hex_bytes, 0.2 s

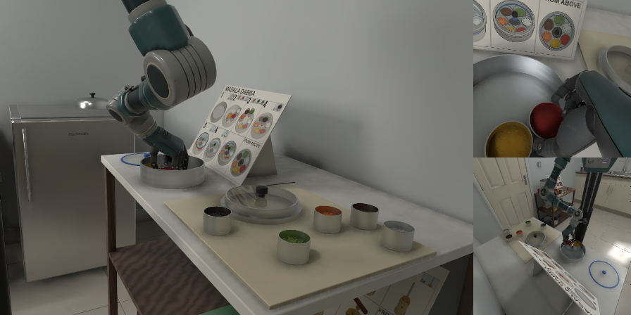R -169 289 1007, -5 93 35, 100 2 9, 40, tips 15 9 124, 15 84 125, 6 43 71, -10 40 63, -22 39 57. Base. Camera 340, 1 24 97, 100 -6 0

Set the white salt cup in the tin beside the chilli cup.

80080080080080080095C8008008008008008008008008008017FF80F800800800800800800
